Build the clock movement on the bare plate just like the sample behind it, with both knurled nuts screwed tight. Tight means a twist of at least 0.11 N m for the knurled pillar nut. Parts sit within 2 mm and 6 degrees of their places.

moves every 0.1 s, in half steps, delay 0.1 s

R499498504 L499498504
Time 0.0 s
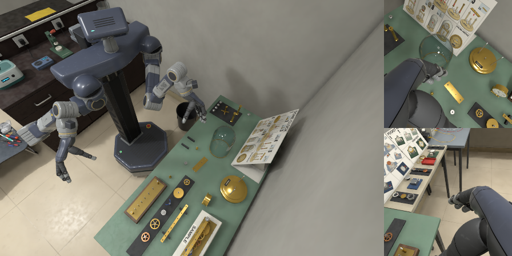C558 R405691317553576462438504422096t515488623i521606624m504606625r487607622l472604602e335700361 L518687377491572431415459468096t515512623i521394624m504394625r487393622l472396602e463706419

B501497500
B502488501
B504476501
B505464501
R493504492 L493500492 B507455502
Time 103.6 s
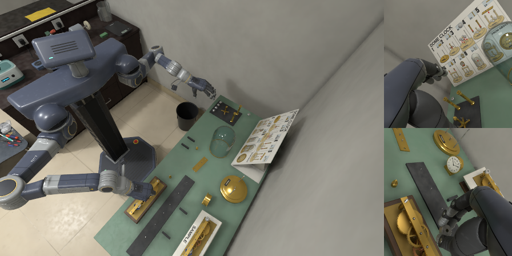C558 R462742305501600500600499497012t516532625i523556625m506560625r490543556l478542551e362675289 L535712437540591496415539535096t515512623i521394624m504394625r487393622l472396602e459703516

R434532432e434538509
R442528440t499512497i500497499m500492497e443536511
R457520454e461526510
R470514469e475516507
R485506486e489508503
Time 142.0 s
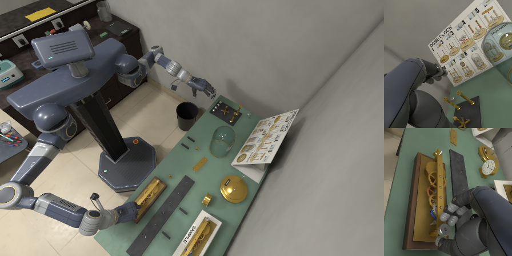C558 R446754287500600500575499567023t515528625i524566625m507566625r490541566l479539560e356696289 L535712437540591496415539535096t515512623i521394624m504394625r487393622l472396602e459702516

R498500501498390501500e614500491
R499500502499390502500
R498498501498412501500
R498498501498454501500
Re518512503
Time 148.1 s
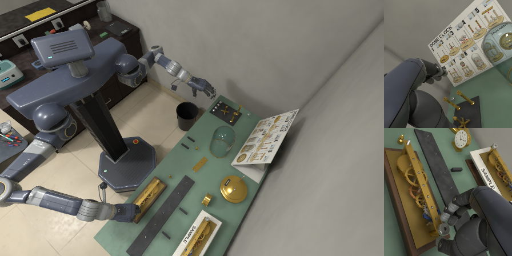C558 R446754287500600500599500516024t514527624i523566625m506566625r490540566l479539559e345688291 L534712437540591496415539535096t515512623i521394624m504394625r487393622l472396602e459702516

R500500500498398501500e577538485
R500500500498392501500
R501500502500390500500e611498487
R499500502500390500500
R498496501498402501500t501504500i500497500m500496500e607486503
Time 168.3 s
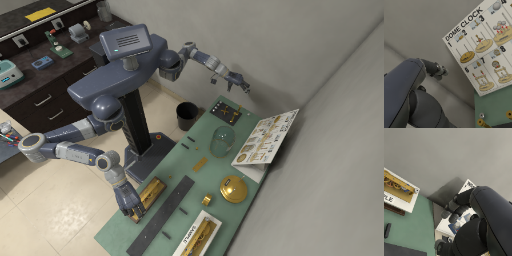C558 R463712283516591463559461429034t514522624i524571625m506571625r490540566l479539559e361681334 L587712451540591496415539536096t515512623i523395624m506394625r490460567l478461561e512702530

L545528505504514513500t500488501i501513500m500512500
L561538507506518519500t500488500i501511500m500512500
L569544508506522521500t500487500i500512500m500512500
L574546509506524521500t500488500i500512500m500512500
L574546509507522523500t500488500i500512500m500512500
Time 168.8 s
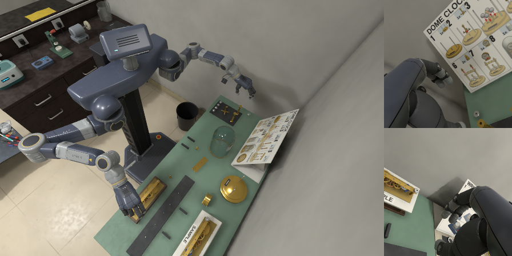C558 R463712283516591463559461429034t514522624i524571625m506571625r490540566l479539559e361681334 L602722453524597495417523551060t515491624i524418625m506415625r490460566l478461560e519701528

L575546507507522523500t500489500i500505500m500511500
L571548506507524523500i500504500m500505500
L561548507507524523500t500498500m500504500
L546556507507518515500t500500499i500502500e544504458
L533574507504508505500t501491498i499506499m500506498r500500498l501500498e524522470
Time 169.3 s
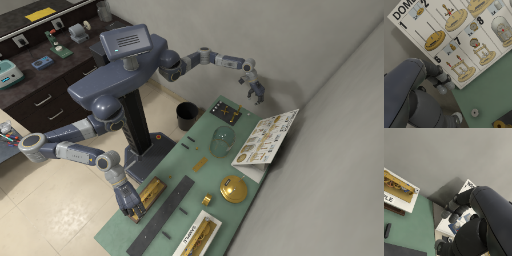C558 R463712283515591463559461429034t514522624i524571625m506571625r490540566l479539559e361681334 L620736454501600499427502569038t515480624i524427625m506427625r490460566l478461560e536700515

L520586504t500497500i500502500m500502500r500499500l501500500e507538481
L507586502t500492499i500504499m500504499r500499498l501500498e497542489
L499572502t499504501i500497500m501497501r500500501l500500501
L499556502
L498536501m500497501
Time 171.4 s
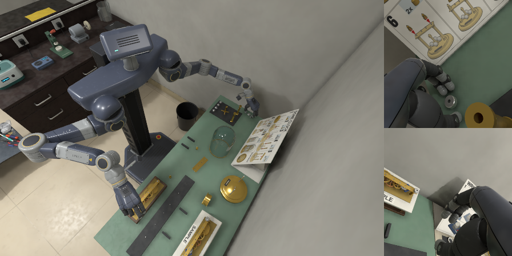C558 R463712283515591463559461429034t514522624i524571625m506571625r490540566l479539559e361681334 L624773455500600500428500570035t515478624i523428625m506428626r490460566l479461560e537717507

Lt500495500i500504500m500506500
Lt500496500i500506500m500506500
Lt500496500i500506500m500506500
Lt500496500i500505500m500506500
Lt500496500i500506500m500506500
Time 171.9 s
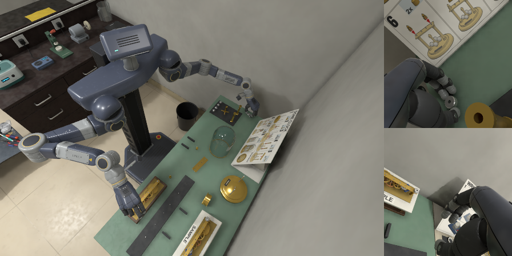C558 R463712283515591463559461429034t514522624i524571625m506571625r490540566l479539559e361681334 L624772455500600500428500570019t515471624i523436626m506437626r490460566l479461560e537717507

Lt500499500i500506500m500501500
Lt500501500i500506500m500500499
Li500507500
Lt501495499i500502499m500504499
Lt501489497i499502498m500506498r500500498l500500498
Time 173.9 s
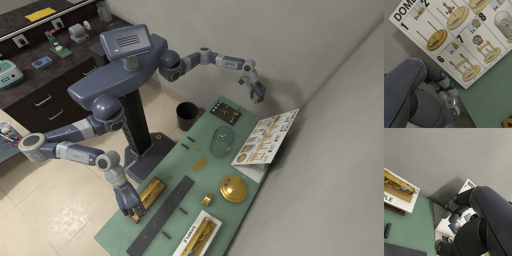C558 R463712283515591463559461429034t514522624i524571625m506571625r490540566l479539559e361681334 L620734456514599500429510570013t515469624i524443625m507440625r490457556l478458551e533701518

L459480504498500465500
L459484502498500465500
L463484501498500467500
L477488501498500480500
Lt500488497m499507497
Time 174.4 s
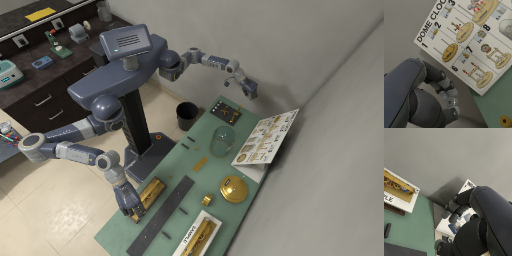C558 R463712283516591463559461429034t514522624i524571625m506571625r490540566l479539559e361681334 L612729456541591498435531569013t515469624i524443625m507440625r490457556l478458551e519709525

L498500501i499504499
hold
hold
Lt500492498i499503499m500506498 B496494500
B488484500
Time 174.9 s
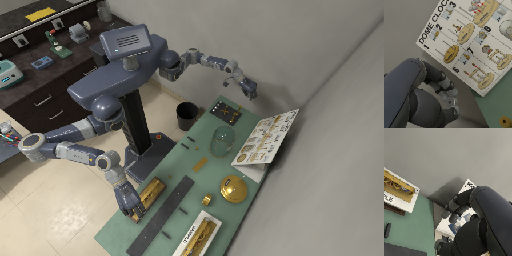C558 R463712283515591463559461429034t514522624i524571625m506571625r490540566l479539559e361681334 L612729456542591498435532569012t515469624i524443625m506440625r490457556l478458551e518710526

B479473500
L487490498501500498500 B472464500
B467456500
L496496499 B464452500
B463452500
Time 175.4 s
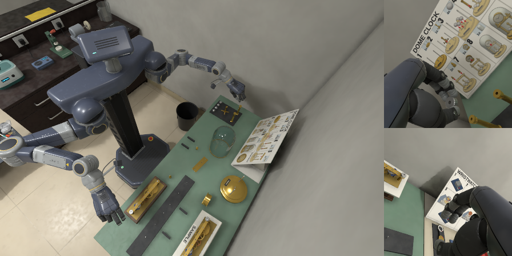C558 R441712276516591462559461429034t514522624i524571625m506571625r490540566l479539559e342681329 L590729450542591498435532569013t515469624i524443625m506440626r490457556l478458551e499710520

B465454500
B469458500
B474466499
B481475499
B489486500
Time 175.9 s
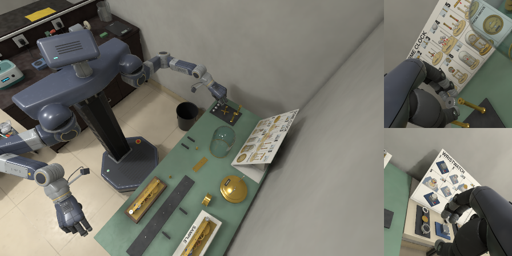C558 R413712268516591463559461429034t514522624i524571625m506571625r490540566l479539559e314681320 L562728441543590498435532569013t515469624i524443625m506440626r490457556l478458551e471710512

hold
hold
hold
hold
L493494498
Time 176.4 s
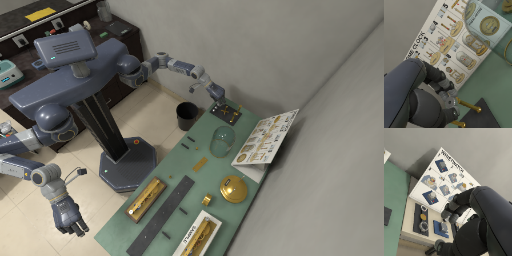C558 R413712268515591462559461429034t514522624i524571625m506571625r490540566l479539559e310681318 L561730441542591498435531569013t515469624i524443625m506440626r490457556l478458551e467710510

hold
hold
hold
L483502486499500502500
L463504467498500507500
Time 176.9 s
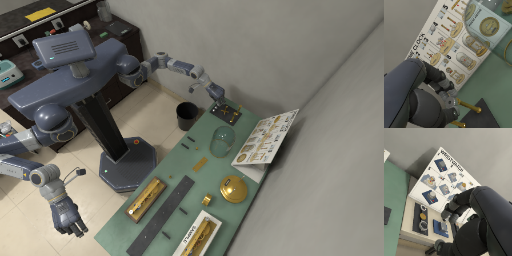C558 R412712267515591463559461429034t514522624i524571625m506571625r490540566l479539559e310681319 L561729441542591498435531569013t515469624i524443625m506440626r490457556l478458551e467710510

L445504448499500511500
L433506437498502513500e513496494
L427508430498502515500e519494492
L426510428498500515500t499491497m500507496e527496486
L426510426496500516500t499489497m500508496e532502480
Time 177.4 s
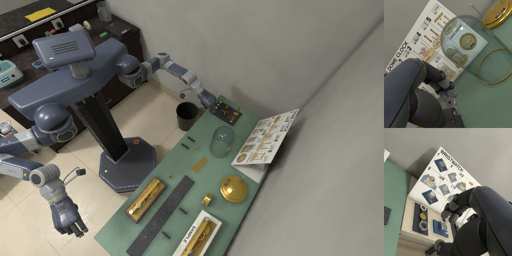C558 R412712267515591462559461429034t514522624i524571625m506571625r490540566l479539559e310681319 L544731425532595496432525569013t515469624i524443625m506440626r490457556l478458551e469710509

L425510424496500516500t499488496e538502474
L427510424496502516500t500488497e545500468
L428510421498502515500e554500459
L432508420498500515500e560500451
L433508418498500515500t500489497m500507497e563500439
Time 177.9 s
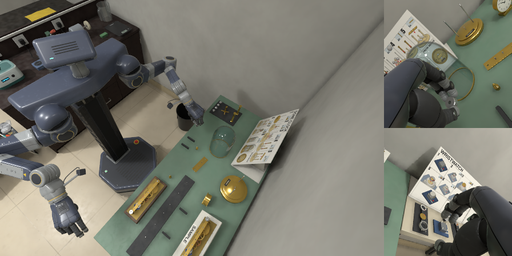C558 R412712267515591463559461429034t514522624i524571625m506571625r490540566l479539559e310681319 L523735403518598494430517569012t515469624i524443625m506441625r490457556l478458551e480710501

L435510417499500511500t500488497e564500427
L435510415504500507500t500490497e569494410
L436510413506500505500t500491498i499502500m500506498e568488394
L439510410505500503500t500490497m499507497e559488384
L441510409505500503500t500491497e548490375
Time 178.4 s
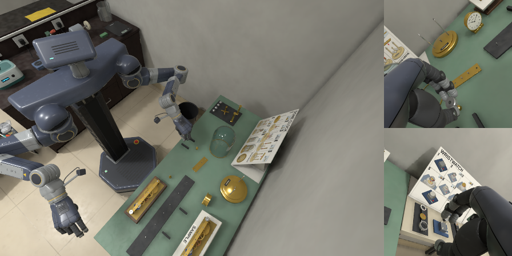C558 R412712267515591463559461429034t514522624i524571625m506571625r490540566l479539559e310681319 L506738380510599496429510569013t515469624i524442626m507440625r490457556l478458551e498709478

L444508410505500503500t500492498m499506497e534490371
L444508410504500501500e522490370
L445508408504500501500e510488374
L445510408505502503500
L447510407505502503500
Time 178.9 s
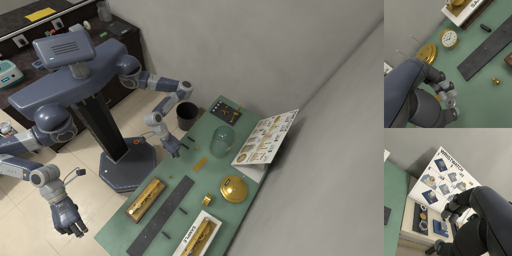C558 R412712267515591463559461429034t514522624i524571625m506571625r490540566l479539559e310681319 L490740355508600502428505569013t515469624i523443626m506441625r490457556l478458551e506706444

L447512407507500502500e475492382
L448514409505500503500e467490391
L455522420502500501500t501490498i500503499e466496414
L465528431t501489497m500507497
L477526451t501488496i499504498
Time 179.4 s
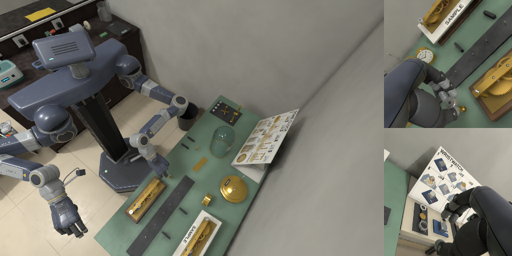C558 R411712267515591463559461429034t514522624i524571625m506571625r490540566l479539559e310681319 L477745331506600507428499570013t515469625i524443626m506440625r490457556l478458551e498704414

L484520469
L492510486
Lt499492498i500502499m500506498
L501498502
hold
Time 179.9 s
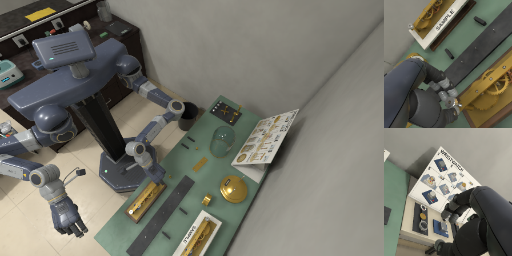C558 R412712267516591463559461429034t514522624i524571625m506571625r490540566l479539559e310681319 L474749324506600506428500570013t515469624i524442625m506440625r490457556l478458551e494706407

Lt500492498
R499498502
hold
L501498504
hold
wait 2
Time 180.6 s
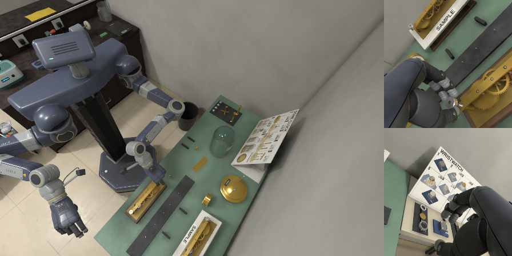C558 R411712267516591463559461429034t514522624i524571625m506571625r490540566l479539559e310681319 L474749324506600506428500570013t515469624i524443625m506440625r490457556l478458551e494706407

L499502504497500503500
L497506505493500506500
L500508506492500509500
L499508504492500509500
L499506504
L499506502496500501500
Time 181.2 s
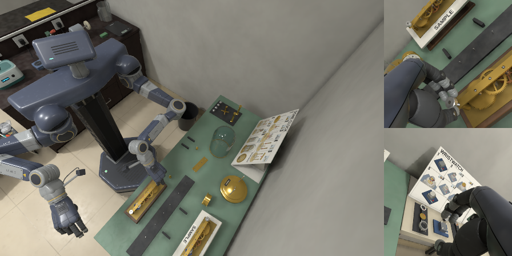C558 R411712267516591463559461429034t514522624i524571625m506571625r490540566l479539559e310681319 L474751325500600501428500570013t515469624i524443625m506440625r490457556l478458551e495709411

L499506502498500501500
L499504502
L499504502
L499504502
L499504502
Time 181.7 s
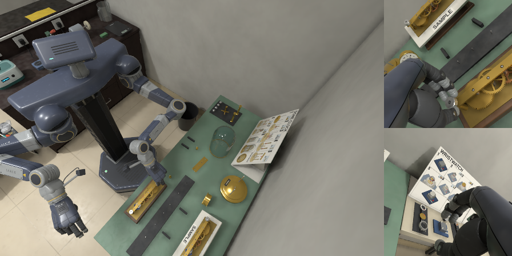C558 R411712267516591463559461429034t514522624i524571625m506571625r490540566l479539559e310681319 L474753325500600500428500570013t515469624i524443625m506440625r490457556l478458551e495710411

L499504502
hold
L499500504
hold
hold
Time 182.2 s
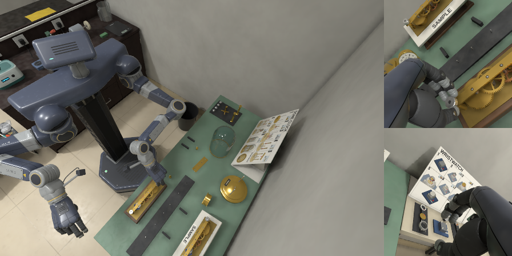C558 R411712267516591463559461429034t514522624i524571625m506571625r490540566l479539559e310681319 L474754325500600500428500570013t515469624i524442625m506440625r490457556l478458551e495711411

L499498504500504500500
L500496506500514500500e510492512
L500496506500546500500t501492498i499504499
L500498506500580500500t500491498m500507497
L500498506500592500500i498506499m500508497e526494559
L499496504498590501500m500507497e522480546
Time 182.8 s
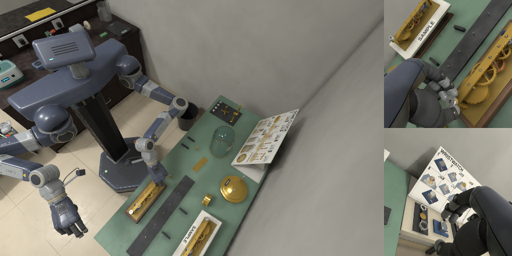C558 R411712267516591463559461429034t514522624i524571625m506571625r490540566l479539559e310681319 L474754325500600501463499593012t516468624i524441626m506440625r490457556l478458551e500710421

L499498504498588501500t498494498i499505498
L499498504498586501500t498496499i499504499m500506498
L501498504498584501500t499497499i499502499m500504498r500500501l501500501
L501498504500586500500r500501502l501501502
L501498504500588500500t499497499i500502499m501504499r500501503l501501503
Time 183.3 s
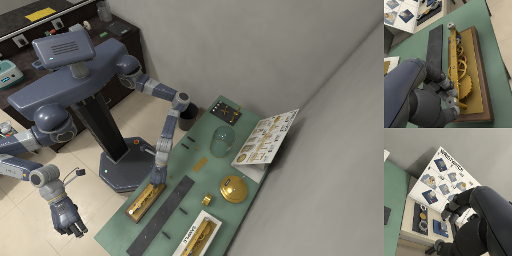C558 R411712267516591463559461429034t514522624i524571625m506571625r490540566l479539559e310681319 L474753325500600500533500594013t515469624i524442626m506440626r490457556l478458551e501709424

L501498502501594502500i500503499r500501503e477490436
L501498502501598502500t499494498i500504499m500505498
L501498502498600501500r500500499
L501498502498596501500i499503499l500500499
L499498502500580500500t499492498i499504499m500505498r500499498
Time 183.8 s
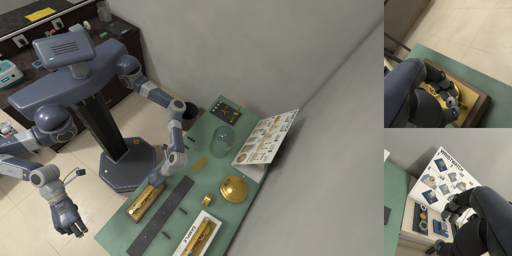C558 R411712267515591463559461429034t514522624i524571625m506571625r490540566l479539559e310681319 L474753325500600500594500534013t515469624i524442626m506440625r490459560l479459554e493706407

L499498502500562500500t499491498m500506498r500499498l500499498
L501498502499552498500t499489497i499505498
L501498502499546498500t499490498r500499498l500499498
L499498502499528498500t498492498i499504499
L496498501499510498500t498493498i499503499m500505498
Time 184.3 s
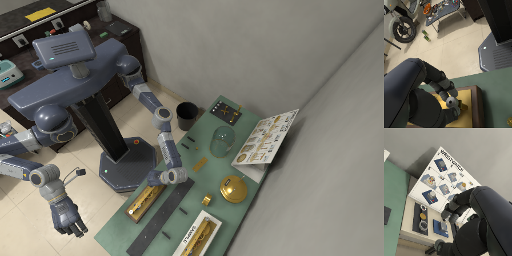C558 R412712267515591463559461429034t514522624i524571625m506571625r490540566l479539559e310681319 L474753325499600500597501476012t516469624i524442625m506440626r490457557l478458552e476698386

L499498502t498494498m500504498r500500501l501500501
Lt498495499i499502499m500503499r500501502l501501502
Lt498496499r500501503
Lt499497499i499501499m500502499
L499498502499498498500t500499500i500501500m500501500r500500499l500500499
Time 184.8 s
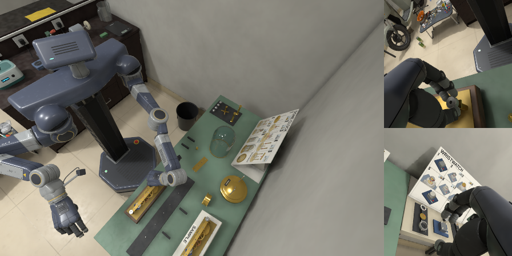C558 R412712267515591463559461429034t514522624i524571625m506571625r490540566l479539559e310681319 L474753325499600500596501472014t516470625i524442625m506440626r490458558l479459553e474697385

L499498502499496498500t500501500i500499500m500499500
L499498502500494500500t500502500i500498500m500498500l500499499
L499500502500492500500t499503500i500497500m500496500r500499499
L499500502499472498500t500504500i500496500m500495500e544514535
L501500504499452498500t500503500i500495500m500495500r500500501l500500501
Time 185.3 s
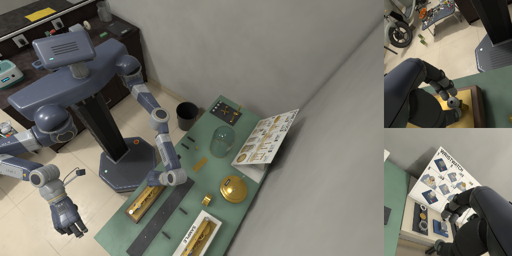C558 R411712267516591463559461429034t514522624i524571625m506571625r490540566l479539559e310681319 L474753325499600500597501475019t516473625i524439625m506438626r490458557l478458552e476698386

L502500508500442500500t500499500i500495500l500502503
L500498506498434501500t499498500i500497500r500503504l500501503e562532575
L499498502498418501500r500503504l501502505
L499500502500404500500r500501506e553532599
L499498504499398502500
